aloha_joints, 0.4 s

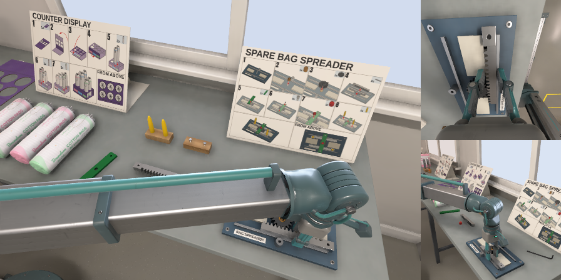R joints 66 89 253 247 0 -89 -155, 442 -878 35, 0 -1 -100, -100 1 0, 26. Torso joints 591. Base. Camera 178 -721 617, 64 18 -75, 29 -96 2
[1.151, 1.552, 0.253, 0.247, 0.001, -1.545, -2.714, 0.27, 0.591, 0.000, 0.000, 0.000]

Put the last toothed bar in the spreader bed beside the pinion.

[1.138, 1.590, 0.242, 0.237, -0.014, -1.557, -2.700, 0.27, 0.591, 0.000, 0.000, 0.000]
